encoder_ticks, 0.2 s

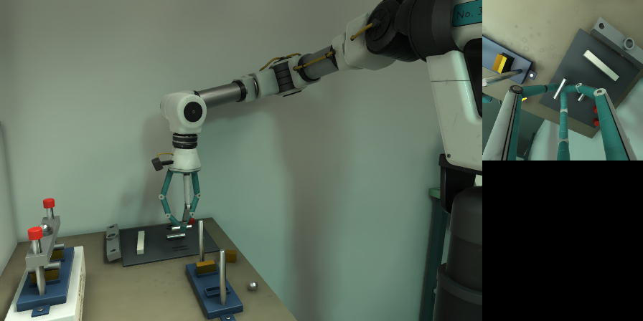R joints 9 79 -23 99 -106 75 -75, 414 -480 68, 6 -3 -100, -1 -100 3, 6, tips 0 -16 198, 5 5 198, -2 5 198. Torso joints 440. Base. Camera 582 363 416, -36 -91 -21, -93 36 0
2155,2946,1788,3172,841,2904,1189,6,0,-16,198,5,5,198,-2,5,198,440,0,0,2048

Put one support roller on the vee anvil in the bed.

2167,2982,1807,3315,812,2934,1319,14,0,0,192,-15,-9,187,18,-11,187,440,0,0,2048
